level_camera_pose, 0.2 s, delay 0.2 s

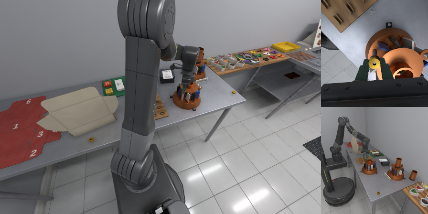R 149 495 567, 0 100 0, 21 0 98, 26. Base. Head -26 49. Camera 636, 0 76 65, 100 0 0
R537624392500600500521500598026 B500500500 E500500

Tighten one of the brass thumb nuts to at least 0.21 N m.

R537624392500600500592500539024
